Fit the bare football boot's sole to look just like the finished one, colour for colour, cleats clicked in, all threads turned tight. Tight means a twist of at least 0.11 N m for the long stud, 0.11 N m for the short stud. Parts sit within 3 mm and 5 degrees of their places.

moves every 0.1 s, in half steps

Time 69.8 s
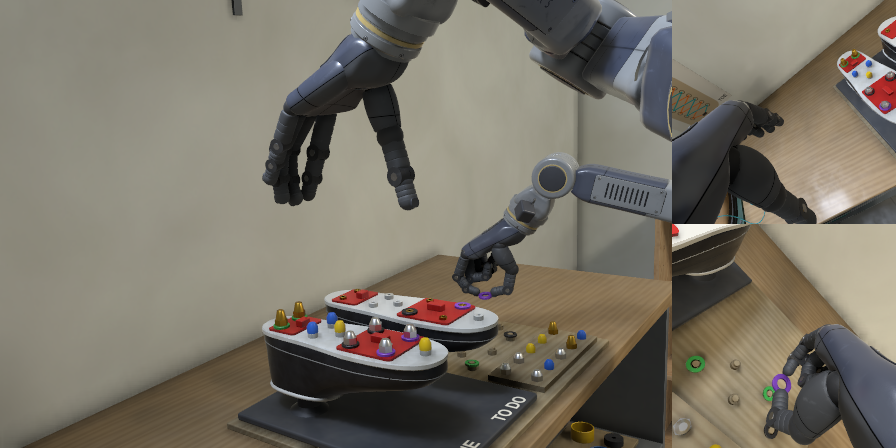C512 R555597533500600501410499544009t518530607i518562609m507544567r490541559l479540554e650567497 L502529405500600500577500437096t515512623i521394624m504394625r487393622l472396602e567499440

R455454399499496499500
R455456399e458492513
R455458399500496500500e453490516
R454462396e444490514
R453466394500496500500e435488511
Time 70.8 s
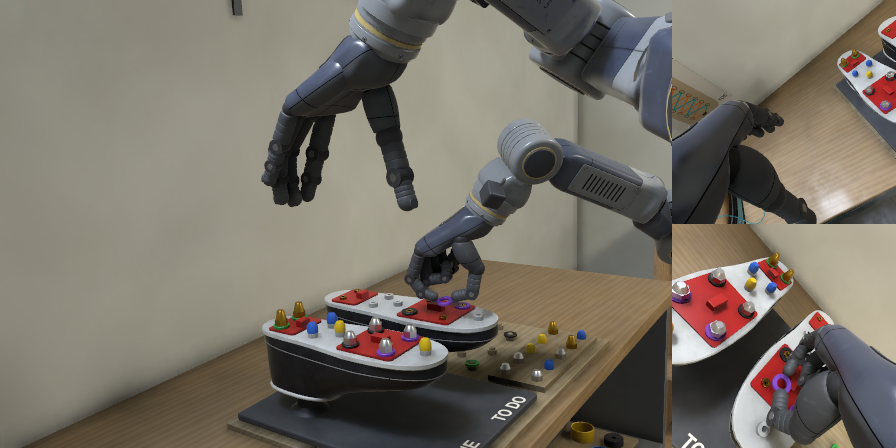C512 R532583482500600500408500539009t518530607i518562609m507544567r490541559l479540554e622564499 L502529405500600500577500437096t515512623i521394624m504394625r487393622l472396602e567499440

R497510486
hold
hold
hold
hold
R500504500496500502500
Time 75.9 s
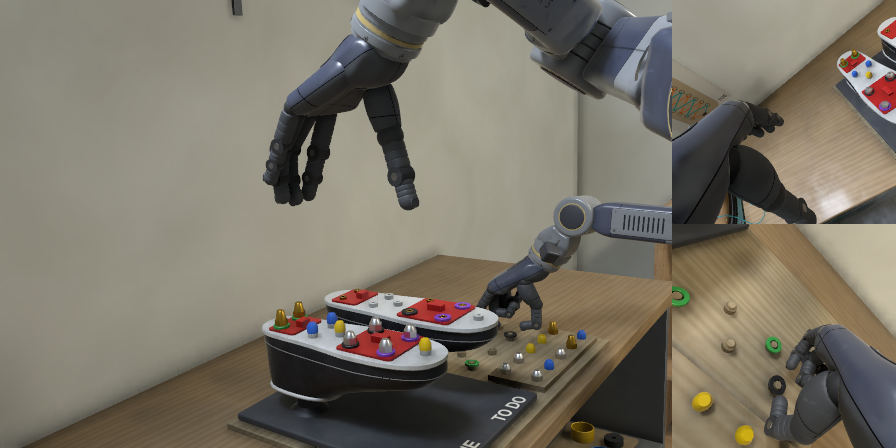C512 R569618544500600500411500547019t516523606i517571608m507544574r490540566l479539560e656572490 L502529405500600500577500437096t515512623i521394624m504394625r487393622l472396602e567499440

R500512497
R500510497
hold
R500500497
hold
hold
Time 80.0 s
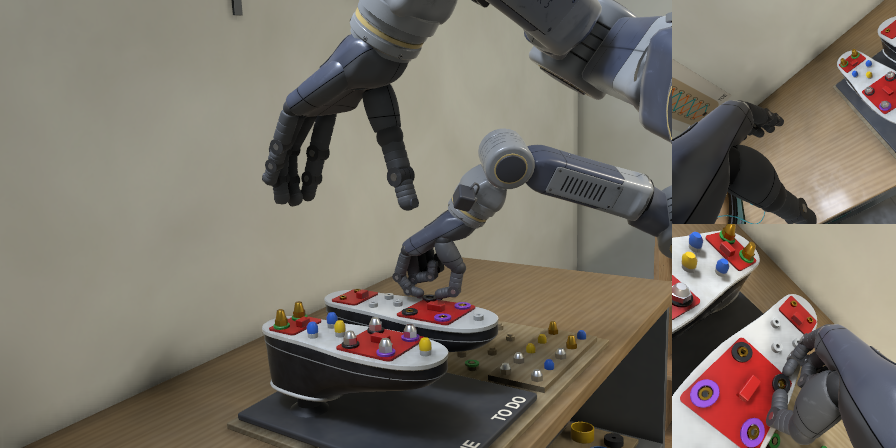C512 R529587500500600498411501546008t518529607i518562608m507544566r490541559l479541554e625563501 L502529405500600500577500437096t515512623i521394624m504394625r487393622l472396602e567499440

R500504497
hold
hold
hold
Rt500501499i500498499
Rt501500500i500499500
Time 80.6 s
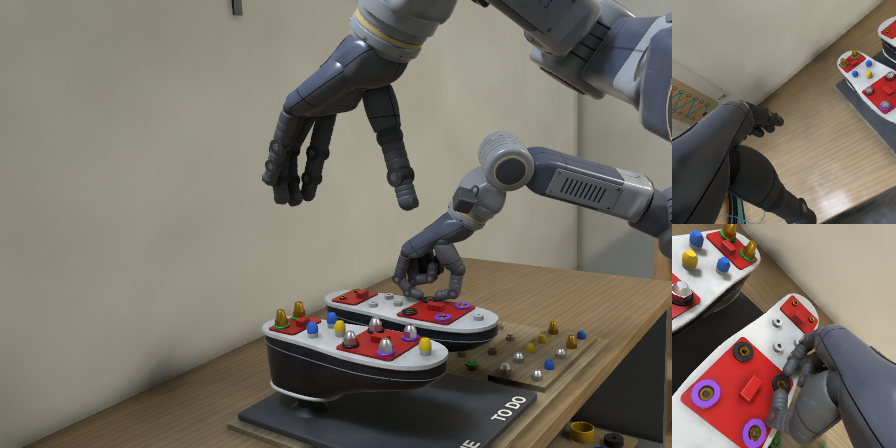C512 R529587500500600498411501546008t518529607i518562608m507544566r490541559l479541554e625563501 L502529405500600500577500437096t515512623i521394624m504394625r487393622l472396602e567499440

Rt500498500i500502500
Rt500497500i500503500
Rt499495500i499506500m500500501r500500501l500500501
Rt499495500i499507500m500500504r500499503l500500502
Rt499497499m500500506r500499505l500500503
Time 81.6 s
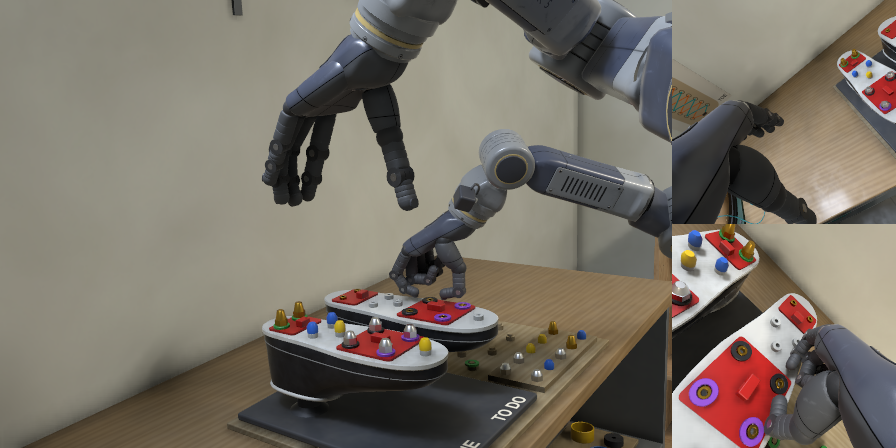C512 R530586501500600498411501546019t517523606i517570607m507543574r490540566l478540558e625563501 L502529405500600500577500437096t515512623i521394624m504394625r487393622l472396602e567499440

R531490523
R548526539503500500500l501499501e552516494
R556560549e568528479
R554580547e566536466
R544590538l500499501e555536458
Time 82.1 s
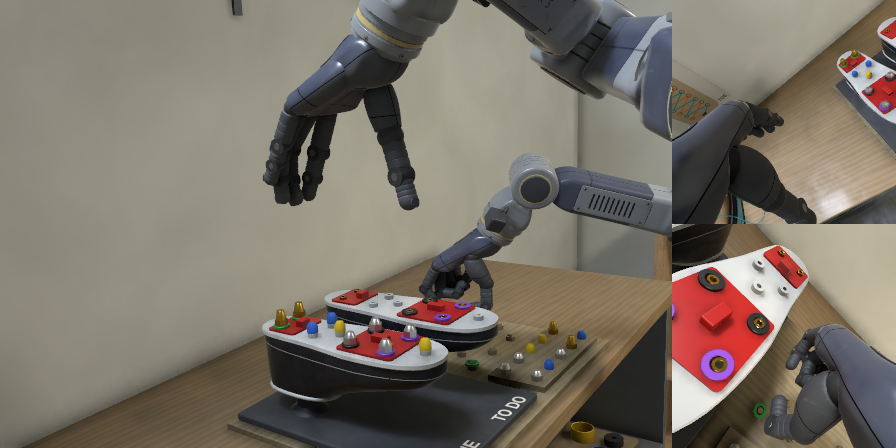C512 R542599512500600499411500546019t517523606i517571607m507543574r490540566l479539559e639569497 L503529405500600500577500437096t515512623i521394624m504394625r487393622l472396602e567499440

R534594525e539532457
R523584516503500500500
R512564508
R504538501
hold
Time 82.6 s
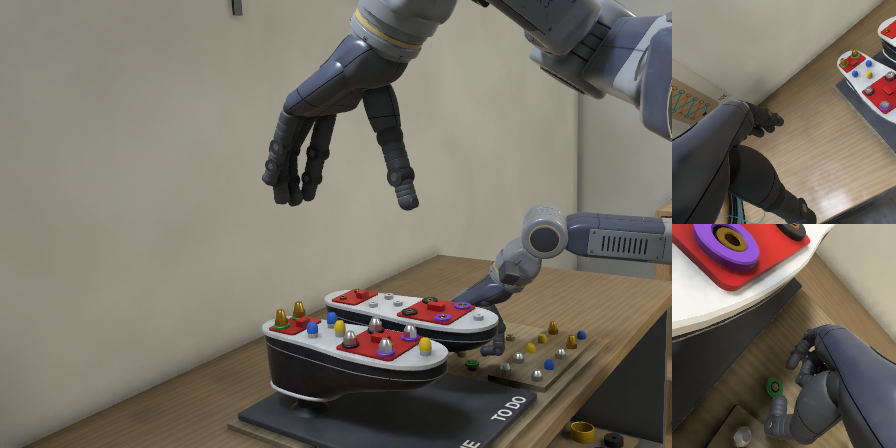C512 R546616516500600500411500546019t517523606i517571607m507543574r490540566l478539560e646575488 L502529405500600500577500437096t515512623i521394624m504394625r487393622l472396602e567499440

R500502497
hold
hold
R503504497
R503510497
R503514497
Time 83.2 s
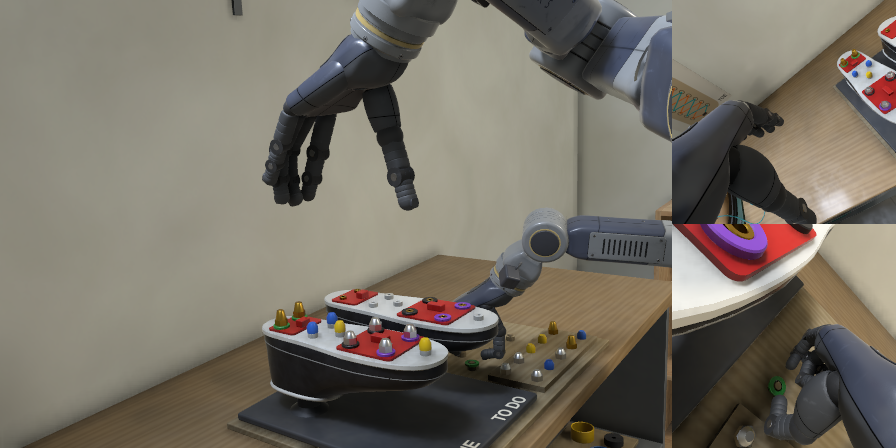C512 R547617516500600500411500546019t517523606i517571607m507543574r490540566l478539560e646576487 L502529405500600500577500437096t515512623i521394624m504394625r487393622l472396602e567499440

R501514499
R501508499
R500504497
hold
R501500499
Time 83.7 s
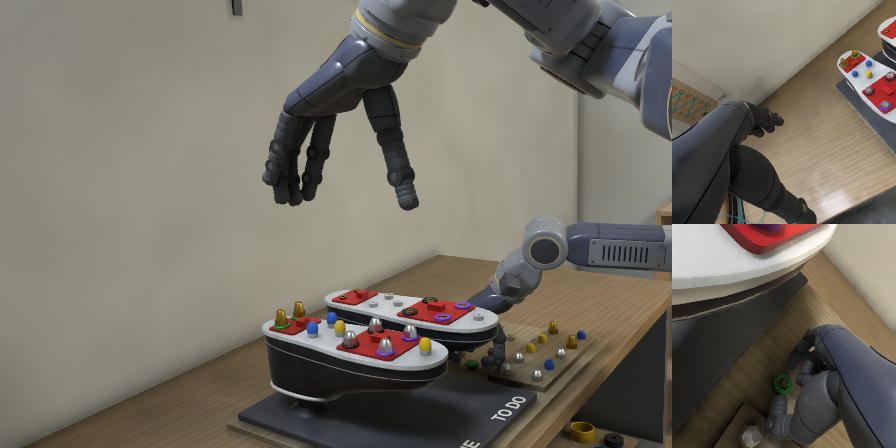C512 R547620516500600500411500546019t517523606i517571607m507543574r490540566l478539560e646576487 L502529405500600500577500437096t515512623i521394624m504394625r487393622l472396602e567499440

hold
hold
Rt500504500i500496500
Rt500505500i500495500
hold
Ri500495500
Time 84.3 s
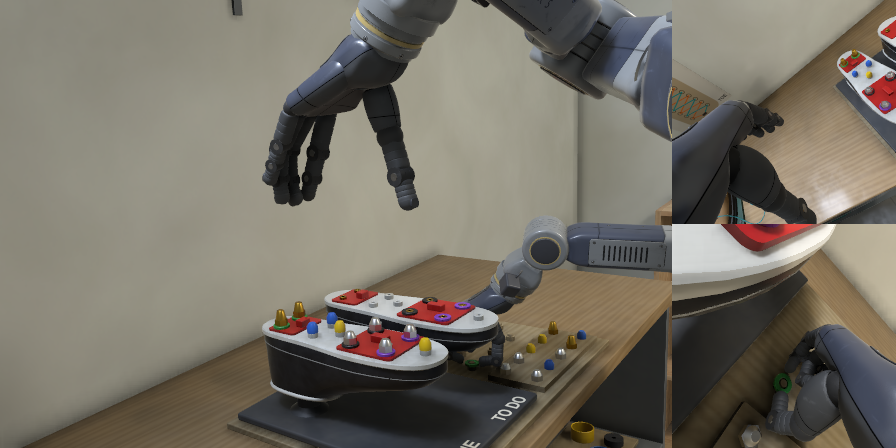C512 R547620516500600500411500546012t517528606i517566607m507543574r490540566l478539560e646576486 L502529405500600500577500437096t515512623i521394624m504394625r487393622l472396602e567499440

Ri500495500
Rt501502500i501495500
Rt501503500i501495500
Rt500499500i500499500
Rt500502498i500497498m500500498r500500498l501501498
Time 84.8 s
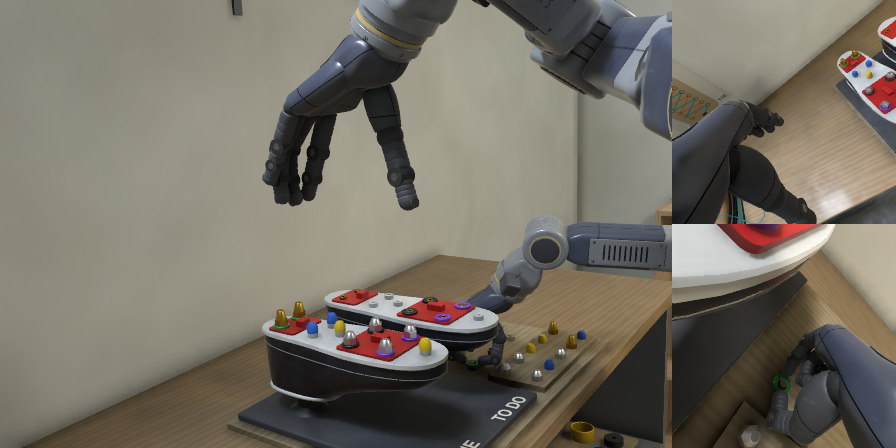C512 R547620516500600500411500546009t517528607i518562608m507543574r490540566l478539560e646576487 L502529405500600500577500437096t515512623i521394624m504394625r487393622l472396602e567499440

Ri500498498m500500497r500500497
R500496497t500504499i500497499m500500497l501500497
R500474497t500503499i501496499m500500497r500500497l500500498
R500448497m500500497r500500497l500500498e495484523
R490422496500506500500m500500497l500501498e485476537
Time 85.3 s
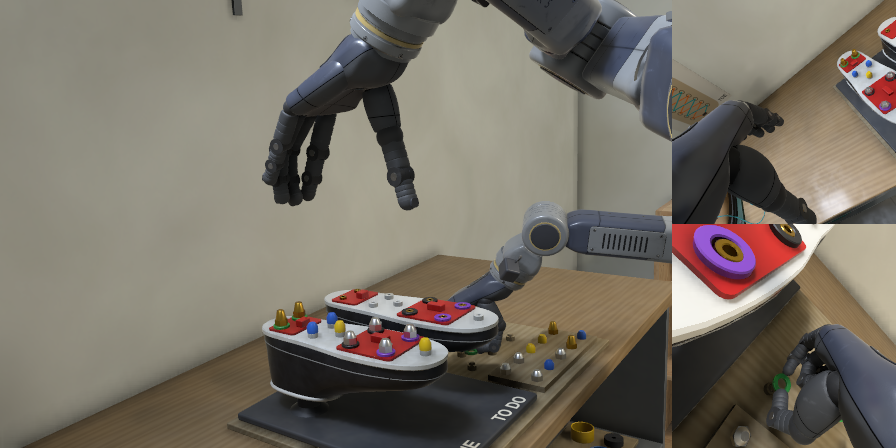C512 R546613516500600500412500547008t518530607i518562608m507544569r490540561l479540556e646575489 L502529405500600500577500437096t515512623i521394624m504394625r487393622l472396602e567499440

R477402495500510500500
R457396493500512500500m500501498r500501498l500501498
R437402489500514500500
R417418487500514500500
R406432487500512500500e394438539
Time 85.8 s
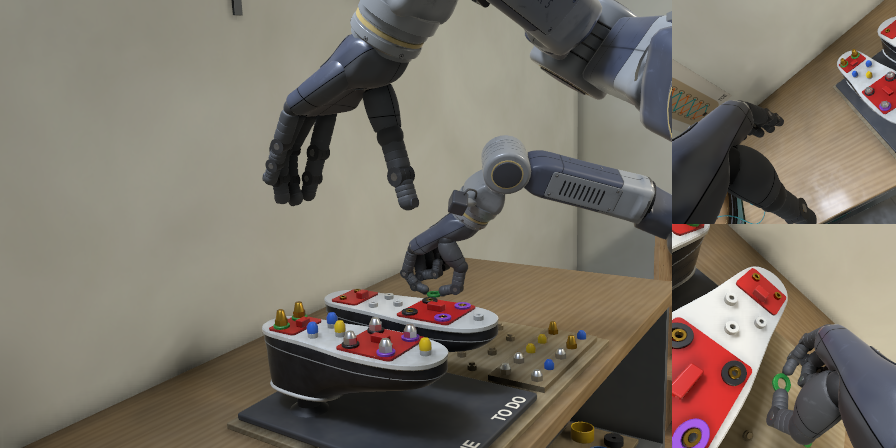C512 R530588514500600500418500557009t518530607i518562608m507545567r490541559l478541554e629564501 L502529405500600500577500437096t515512623i521394624m504394625r487393622l472396602e567499440

R397446485500512500500e391436522
R390460483501514501500e387440502
R390478483501514501500e392446485
R400494484501512501500
R426512489501508501500
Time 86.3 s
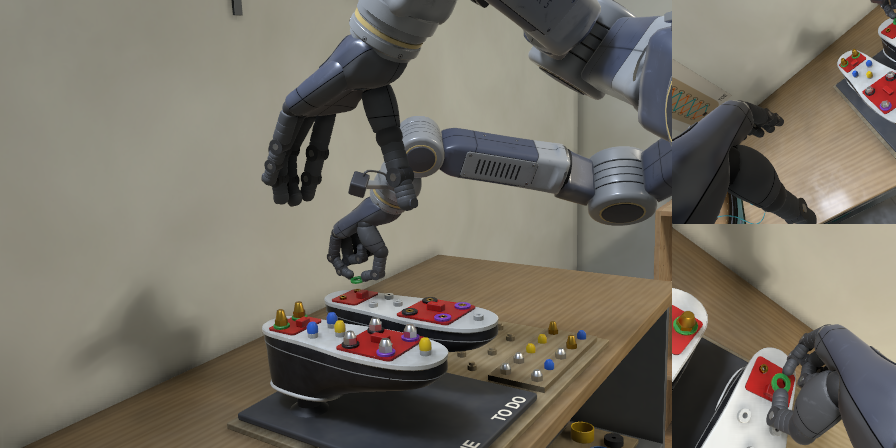C512 R501581510501600500425501567008t518530607i518562608m507545567r490541559l478541554e600548501 L502529405500600500577500437096t515512623i521394624m504394625r487393622l472396602e567499440

R454524493501504501500
R482518499
hold
hold
hold
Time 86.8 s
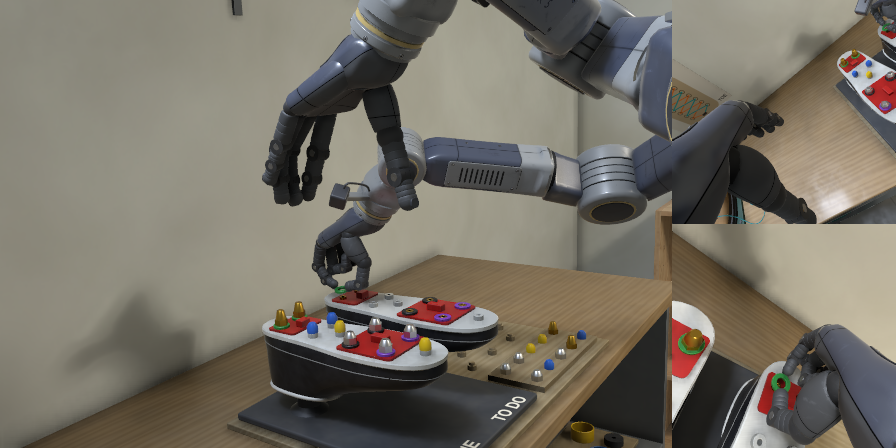C512 R497584510500600500426500568008t518530607i518562608m507545567r490541559l478541554e595547498 L502529405500600500577500437096t515512623i521394624m504394625r487393622l472396602e567499440

hold
hold
R501500499
hold
R504500498
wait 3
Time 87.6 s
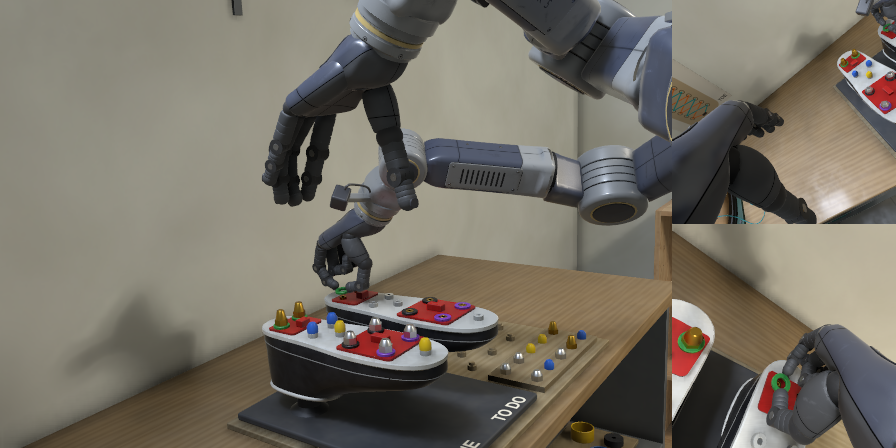C512 R498584510500600500426500568008t518530607i518562608m507545567r490541559l478541554e595547498 L502529405500600500577500437096t515512623i521394624m504394625r487393622l472396602e567499440

R503504500496500502500
R503508503493500505500
R503508503
R503506500
R503506497
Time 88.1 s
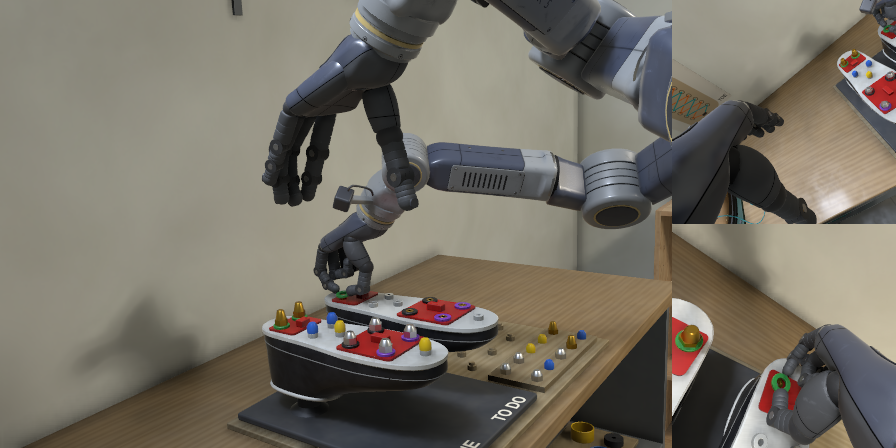C512 R498586511498600497426501567008t518530607i518562608m507545567r490541559l478541554e596549498 L502529405500600500577500437096t515512623i521394624m504394625r487393622l472396602e567499440

R503506497
hold
Rt499501499i501495497r500501500
hold
hold
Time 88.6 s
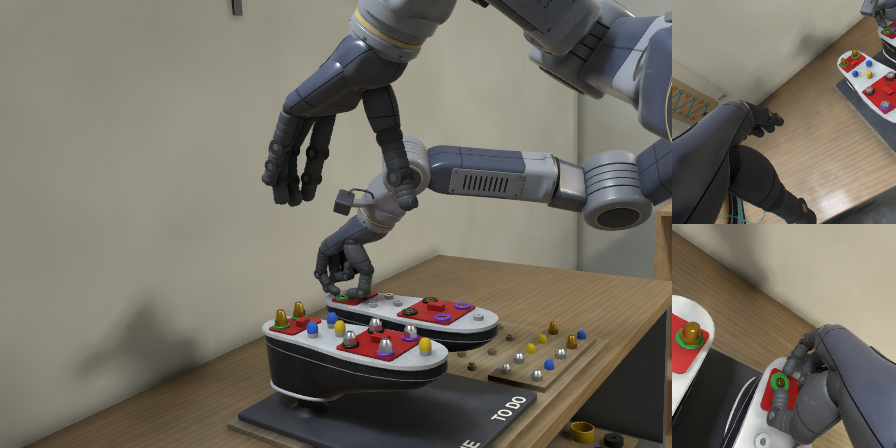C512 R498587511498600497426500568008t518530607i518562608m507545567r490542559l478541553e597549498 L502529405500600500577500437096t515512623i521394624m504394625r487393622l472396602e567499440

Rt500501500i500498499
Rt500501500i500500501r500499500
Rt500499500i500502500
Rt500497500i500503500
Rt500495500i499505500
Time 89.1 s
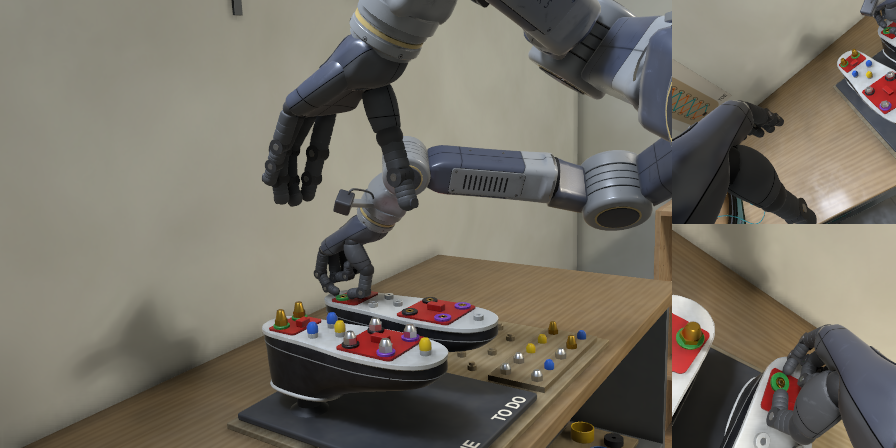C512 R498587510498600497426501568010t518529607i518564608m507545567r490541559l478541553e596549498 L502529405500600500577500437096t515512623i521394624m504394625r487393622l472396602e567499440

Rt500494500i499507500m500499504r500500502l500500502
Rt499496500m500499505r500500504
Ri499503499m499500505r500500504
Rm499500504r500500504l500500502
Rr500500502
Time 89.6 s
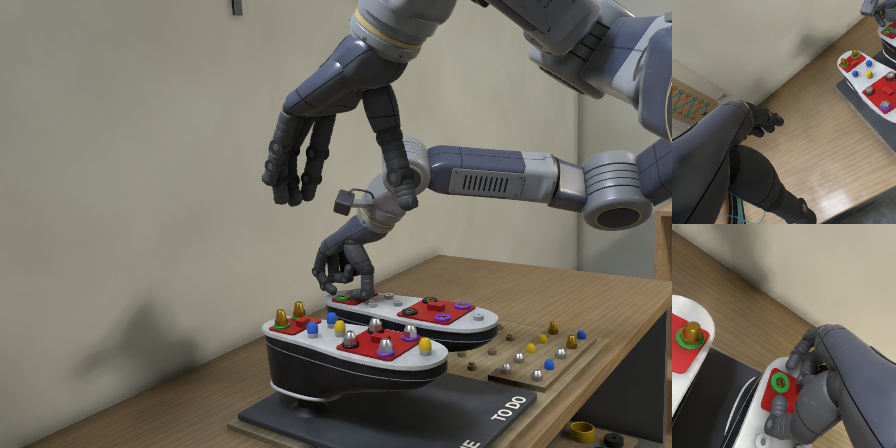C512 R498587510498600497426501568019t517523607i517570608m506544572r490541564l478541556e596549498 L502529405500600500577500437096t515512623i521394624m504394625r487393622l472396602e567499440

R507492501r500500502l500500502
R517478508
R541476521500498500500
R567490537500494500500l500499501e558516529
R586508549501492499500l501498502e578526528
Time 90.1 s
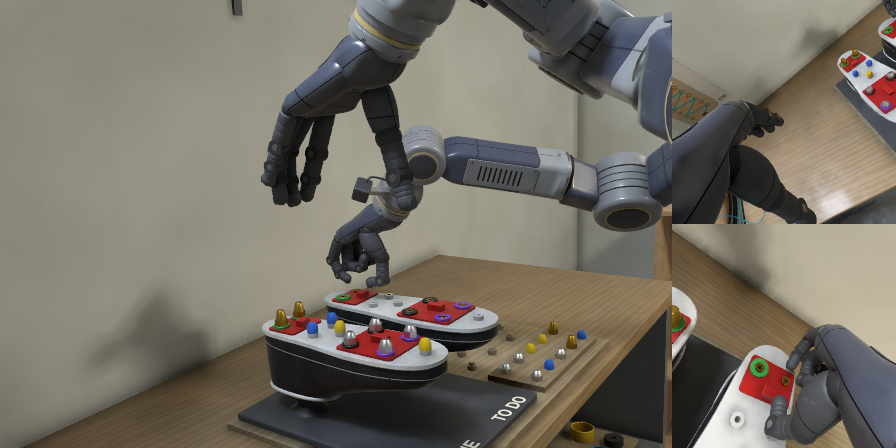C512 R506584515498600497425500566019t517523607i517571608m506544574r490541566l478540558e604551502 L502529405500600500577500437096t515512623i521394624m504394625r487393622l472396602e567499440

R593520553501494499500l501499502e584534520
R594528551501494499500e585536510
R593532550501492499500e585536502
R590536550501492499500e582532494
R588544549501492499500e577532487
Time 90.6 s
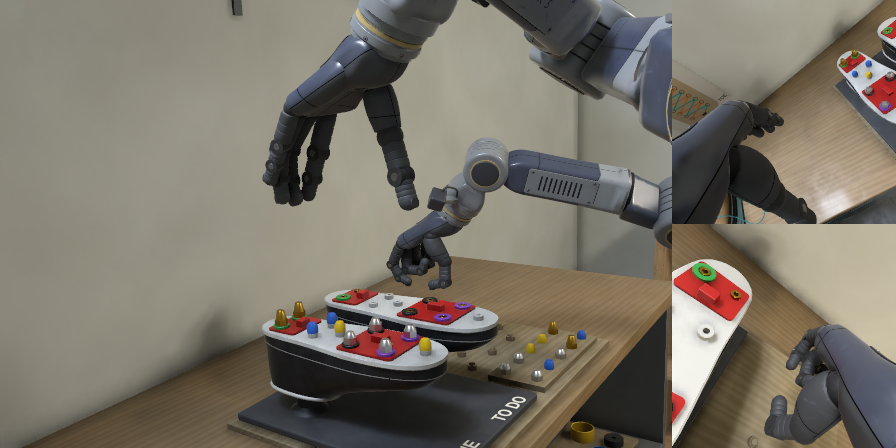C512 R531592530499600499421500561019t517523607i517571608m506544574r490541566l479539560e628561504 L502529405500600500577500437096t515512623i521394624m504394625r487393622l472396602e567499440

R587548547501492499500e571530481
R584554545501494499500e564528475
R575560542501494499500e554524474
R564568534501494499500e541520473
R546564523500494500500
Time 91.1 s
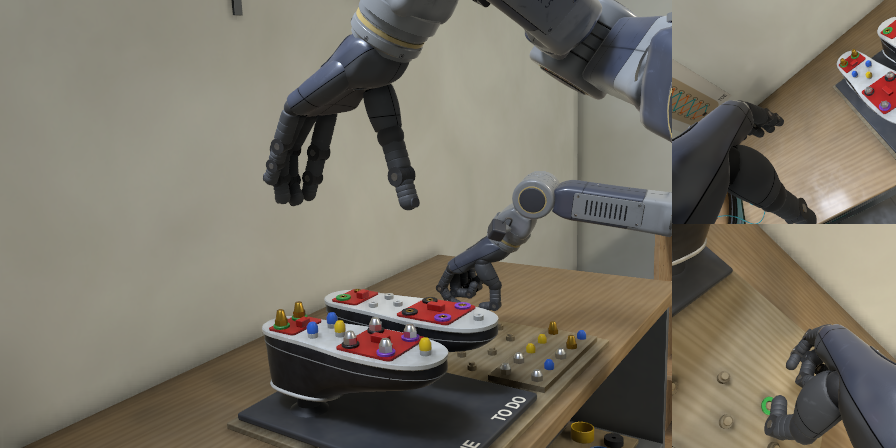C512 R553608542500600500417500555019t517523607i517571608m506544574r490541566l479539560e645569497 L503529405500600500577500437096t515512623i521394624m504394625r487393622l472396602e567499440

R526552513
R511534502501498499500
R504514498501500499500
hold
hold
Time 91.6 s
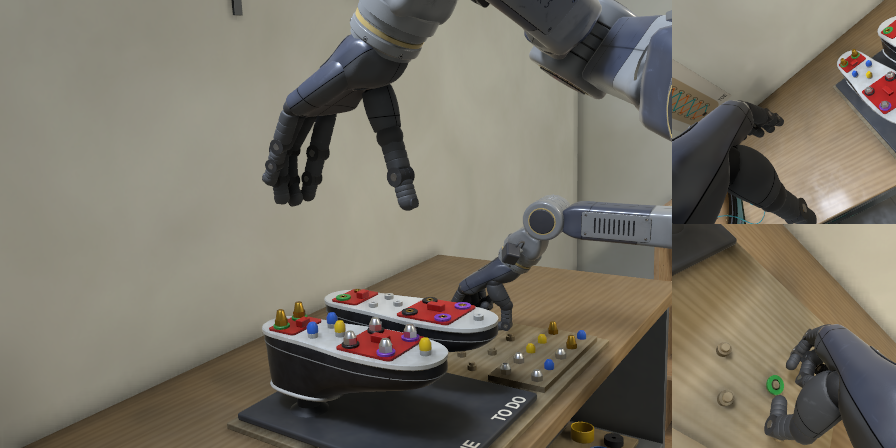C512 R556616544500600500416500554019t517523607i517571608m506544574r490541566l479539560e647571494 L502529405500600500577500437096t515512623i521394624m504394625r487393622l472396602e567499440

hold
hold
hold
R498496496
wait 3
R500504497
R499512499
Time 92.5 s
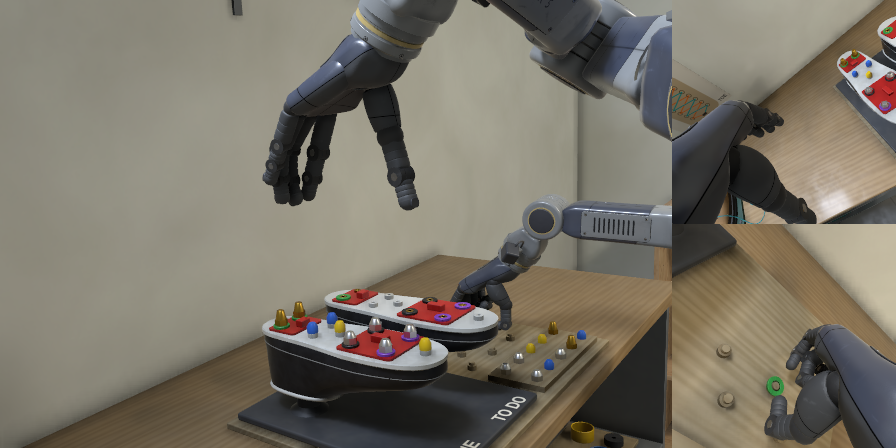C512 R556616544500600500416500554019t517523607i517571608m506544574r490541566l479539560e647571494 L502529405500600500577500437096t515512623i521394624m504394625r487393622l472396602e567499440

R497516497
R500512497
R503508497
R503506497
R500502497
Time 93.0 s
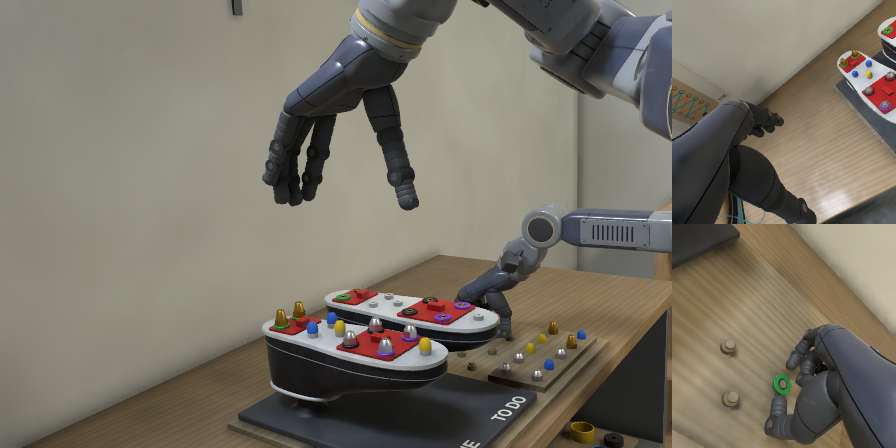C512 R556620544500600500416500554019t517523607i517571608m506544574r490541566l479539560e646572493 L502529405500600500577500437096t515512623i521394624m504394625r487393622l472396602e567499440

hold
hold
hold
Rt501505499i501495500
hold
Ri501495500
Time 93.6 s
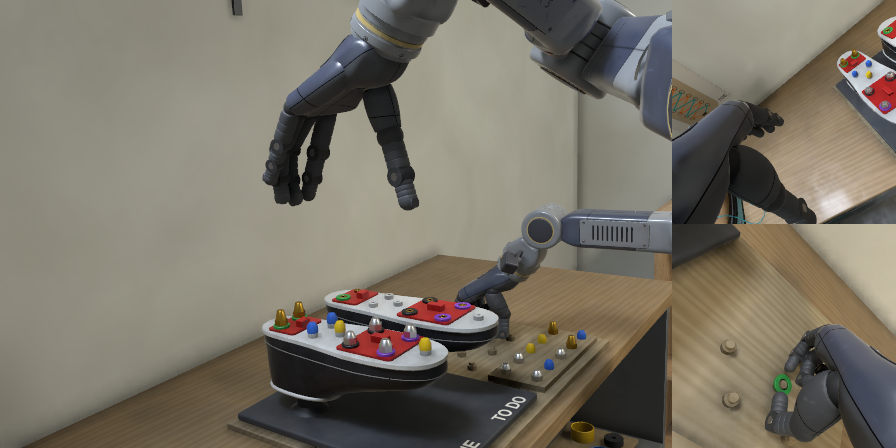C512 R556620544500600500416500554013t517527606i518566608m506544574r490541566l479539560e646571493 L502529405500600500577500437096t515512623i521394624m504394625r487393622l472396602e567499440

Rt500502500i500495500
Ri500495500
Rt500502500i500495500
Rt500503500i500495500
Rt500500499i500499500
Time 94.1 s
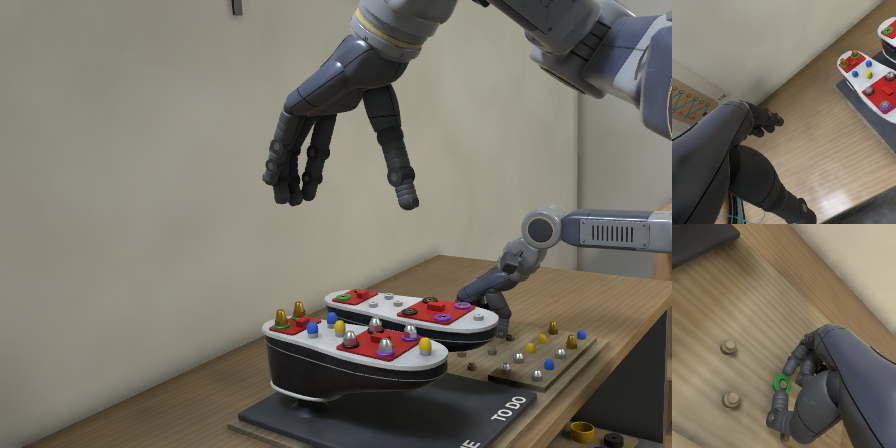C512 R556620544500600500416500554009t517529607i518562609m506543574r490541566l479539560e646571493 L502529405500600500577500437096t515512623i521394624m504394625r487393622l472396602e567499440

Rt500502499i500497498m500500499r500500499l500500498
Rm500500497r500500497
R500486497t501503499i501496498l501500497
R500464497t500503499m500500497r500500497
R485442489500498500500m500500497r500500497l500500498
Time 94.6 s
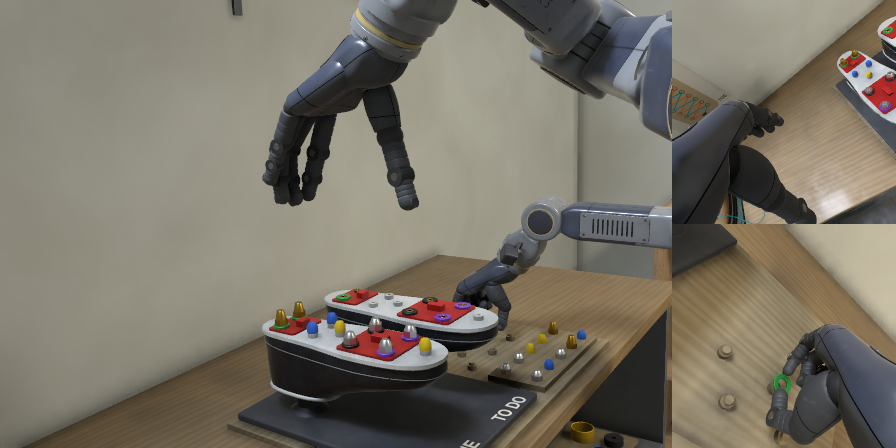C512 R555615544500600500416500554008t518529607i518562608m506543570r490541562l479539557e646571494 L502529405500600500577500437096t515512623i521394624m504394625r487393622l472396602e567499440

R457426476m500500497l500500498e476474535
R432422465500496500500e458466543
R417428457500496500500m500501498r500501498l500501498e441464541
R412434451500496500500e431462534
R409438449500494500500
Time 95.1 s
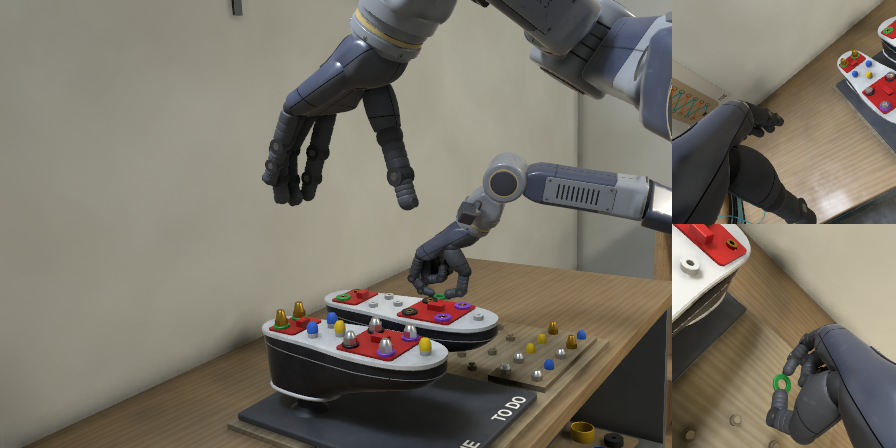C512 R535596534500600500414500551009t518530607i518562608m506544567r490541559l479540554e634563503 L502529405500600500577500437096t515512623i521394624m504394625r487393622l472396602e567499440

R407442450
R406446449500496500500
R406452449501496501500
R407460450501496501500e415454498
R422476458500496500500
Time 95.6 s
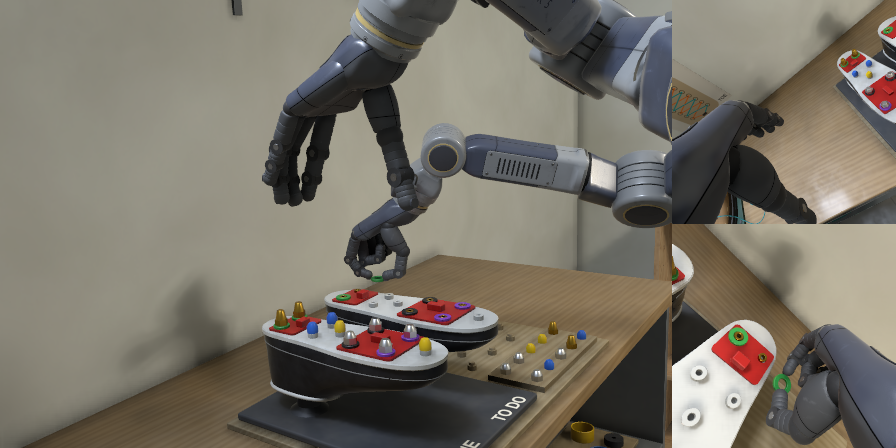C512 R509584521500600500412500547009t518530607i518562608m506544567r490541559l479540554e611551506 L502529405500600500577500437096t515512623i521394624m504394625r487393622l472396602e567499440

R443494470
R468504482
hold
R501500499
hold
